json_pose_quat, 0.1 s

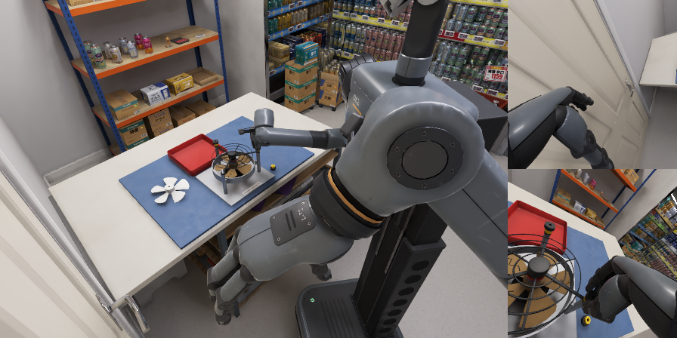R 355 -458 163, 0 1 -100, 6 -100 -1, 16, tips 17 28 123, 25 59 124, 6 61 124, -13 41 59. L 430 416 615, 0 0 -100, -100 0 0, 96, tips 17 13 122, 29 -106 123, 6 -107 125, -18 -107 121. Base. Camera 459 602 946, -6 -76 -65, -99 12 -5
{"right": {"position": [0.355, -0.458, 0.163], "rotation": [0.004, -1.000, -0.030, 0.000], "gripper": 0.016, "thumb": [0.017, 0.028, 0.123], "index": [0.025, 0.059, 0.124], "middle": [0.006, 0.061, 0.124], "ring": [-0.013, 0.041, 0.059]}, "left": {"position": [0.430, 0.416, 0.615], "rotation": [0.000, 0.707, -0.707, 0.000], "gripper": 0.096, "thumb": [0.017, 0.013, 0.122], "index": [0.029, -0.106, 0.123], "middle": [0.006, -0.107, 0.125], "ring": [-0.018, -0.107, 0.121]}, "base": [0.000, 0.000, 0.000]}

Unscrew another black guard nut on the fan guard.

{"right": {"position": [0.355, -0.457, 0.164], "rotation": [0.007, -0.966, -0.258, -0.003], "gripper": 0.000, "thumb": [0.019, 0.051, 0.116], "index": [0.024, 0.046, 0.120], "middle": [0.006, 0.048, 0.119], "ring": [-0.013, 0.042, 0.057]}, "left": {"position": [0.429, 0.416, 0.615]}}
